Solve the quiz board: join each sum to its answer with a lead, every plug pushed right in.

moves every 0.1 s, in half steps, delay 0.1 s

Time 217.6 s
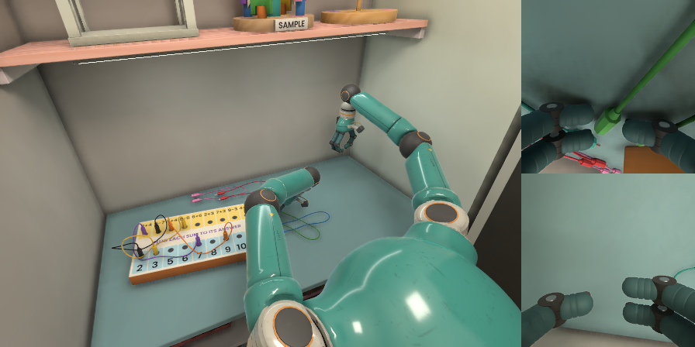C533 R579638501500600500418500442022t500480629i512519631m488519631e620606444 L505679460446580527468510406022t500520629i512481630m488481631e495615384

Lt500496500i500503501m500504500
Lt500495500i500504501m500505500
Lt500495500m500505500
Li500504501m500505500
Lt500497500i500504501m500504500
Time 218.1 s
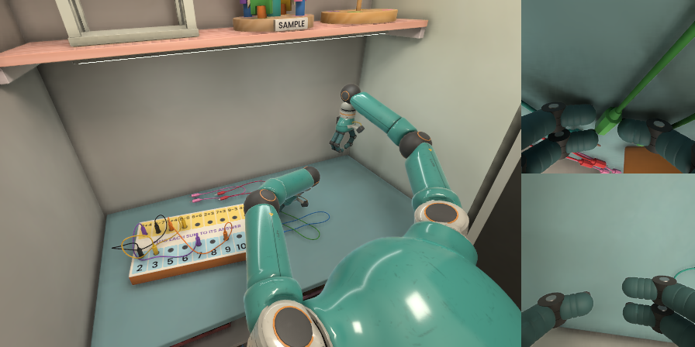C533 R579638501500600500418500442022t500480629i512519631m488519631e620606444 L505679460447580527468510406016t500516629i512483630m488485631e495615384

Lt500500501i500504501m500499500
Lt500502500i500505501m500499500
Lt500501500i500502501m500501500
Lt500497497i500502499m500504498
Lt500495497
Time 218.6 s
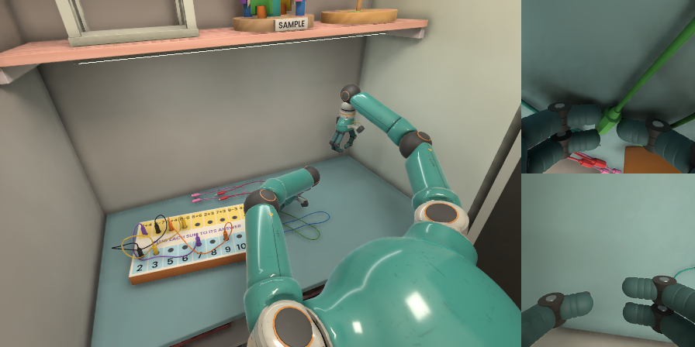C533 R579638501500600500418500442022t500480629i512519631m488519631e620606444 L505679460447580527468511406012t500516630i512487630m488487631e495615384

Lt500497499m500503499
hold
L500502500t500498499i500502500
L500496500t500497499m500502500
L498484499
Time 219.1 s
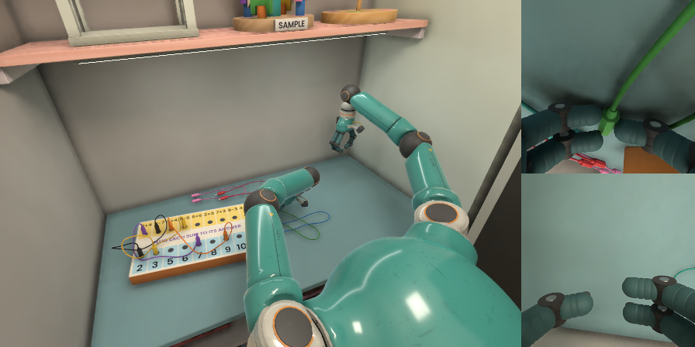C533 R579638501500600500418500442022t500480629i512519631m488519631e620606444 L505679460446580527468510406008t500513629i512487629m488489630e495615384

L498462499t500496498i500503499m500503499
L500450500t500496498i500504499m500503499
L500466500t500495498m500503499
L500488500i500505498m500503499
hold
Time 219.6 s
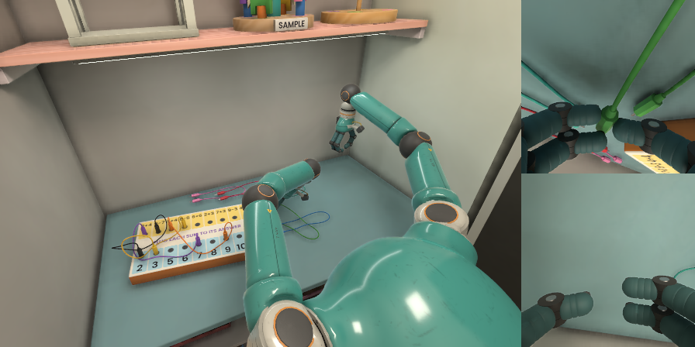C533 R579638501500600500418500442022t500480629i512519631m488519631e620606444 L504670460446580527468510406006t500512629i512487630m488493629e494611384

Lt500496498m500501500
L501498498t500497498i500505498m500499501
L505488496t500498498
L511476490t500498499i500504499
L521460482507504500500m500499501
